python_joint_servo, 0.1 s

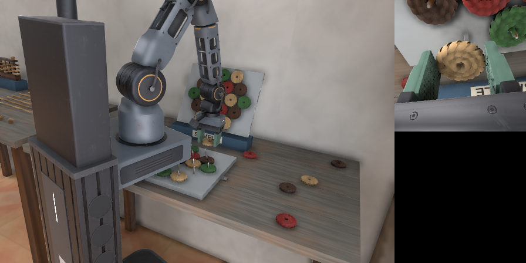R joints 10 25 141 0 13 -25, 335 -50 80, 0 0 -100, -26 96 0, 54. Torso joints 556. Base. Camera -471 -689 524, 70 61 -37, 67 -74 6
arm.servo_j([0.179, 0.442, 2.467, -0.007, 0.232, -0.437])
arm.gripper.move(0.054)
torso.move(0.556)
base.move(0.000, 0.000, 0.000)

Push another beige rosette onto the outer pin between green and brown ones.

arm.servo_j([0.174, 0.447, 2.472, -0.008, 0.222, -0.431])
arm.gripper.move(0.045)
